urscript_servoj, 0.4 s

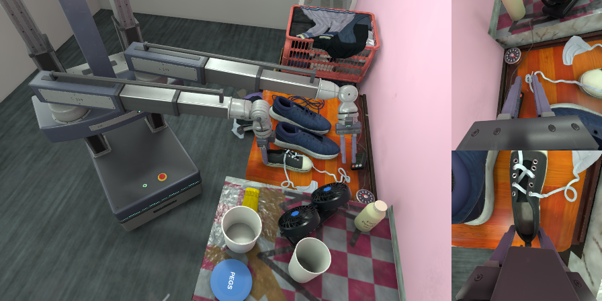R joints -49 177 155 -1 -78 5, 570 415 33, 15 14 -98, 69 -72 0, 48. L joints 42 189 188 39 -73 87, 774 630 89, 62 -26 -74, -61 -75 -25, 22. Torso joints 356. Camera 1034 -57 912, -52 31 -80, 53 85 -1
servoj([-0.8495, 0.177, 0.155, -0.0202, -1.3581, 0.0871]) # right
rq_move(102) # right
servoj([0.7344, 0.189, 0.188, 0.6883, -1.2782, 1.5198]) # left
rq_move(185) # left
set_torso([0.356])

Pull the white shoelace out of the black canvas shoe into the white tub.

servoj([-0.8489, 0.177, 0.155, -0.0180, -1.3586, 0.0867]) # right
rq_move(131) # right
servoj([0.7695, 0.175, 0.174, 0.8091, -1.5290, 1.5447]) # left
